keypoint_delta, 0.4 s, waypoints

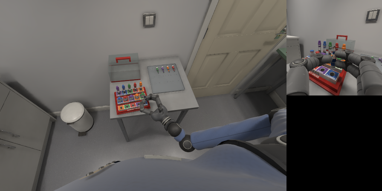R 9 734 446, -62 -1 78, 78 0 62, 6, tips 0 -17 159, 15 10 160, -15 13 160. Base. Head -8 57. Camera 1679, 0 84 54, 100 0 0

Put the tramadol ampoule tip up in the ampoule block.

R499510501503499503494499496t500503498i500498499m500496498 B500500500 E500499
